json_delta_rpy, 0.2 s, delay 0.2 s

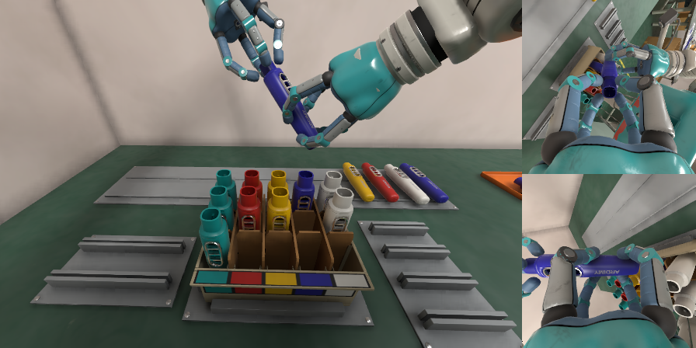R 450 -66 208, 47 55 -69, -85 9 -51, 36, tips 0 -26 122, 24 0 122, 0 23 122, -26 0 122. L 499 -6 286, -44 -54 -72, 22 -84 49, 29, tips 0 21 123, 21 0 123, 0 -21 123, -21 0 123. Base. Head 0 34. Camera 166 0 307, 83 0 -56, 0 -100 0

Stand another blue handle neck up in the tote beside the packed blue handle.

{"right": {"grip": 0.16}, "left": {"grip": 0.13, "thumb": {"thumb_x": 0.0, "thumb_y": 1.6, "thumb_z": 0.1}, "index": {"index_x": -1.5, "index_y": 0.0, "index_z": 0.1}, "middle": {"middle_x": 0.0, "middle_y": 4.1, "middle_z": 0.1}, "ring": {"ring_x": 4.0, "ring_y": 0.0, "ring_z": 0.1}}}
